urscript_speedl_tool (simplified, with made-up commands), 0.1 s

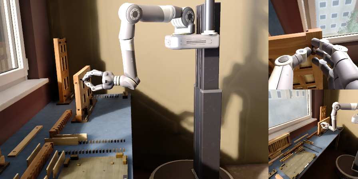R -300 273 1622, -98 -5 17, 7 -99 16, 11, tips 0 -17 176, 30 3 177, 0 17 178, -30 7 177. Base. Camera 529, -1 21 98, 100 4 0

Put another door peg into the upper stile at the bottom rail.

speedl(in_tool([0.002, 0.002, 0.011, 0.00, 0.00, 0.00]), a=5)
rq_move(255)
set_thumb([0.000, 0.000, 0.000])
set_index([0.000, 0.000, 0.000])
set_middle([0.000, 0.000, 0.000])
set_ring([0.000, 0.000, 0.000])
set_base([0.000, 0.000, 0.00])
